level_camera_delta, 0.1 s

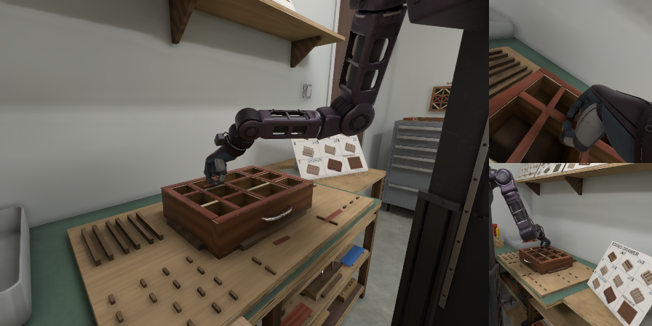R -89 213 591, -14 98 -13, -67 0 74, 4, tips 14 25 91, 16 45 92, 5 38 52, -8 35 47, -18 35 43. Base. Camera 322, 0 25 97, 100 0 0

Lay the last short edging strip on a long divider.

R500502503500500500496t500506497i501493496m500500500r500499500l500500500 B500500500
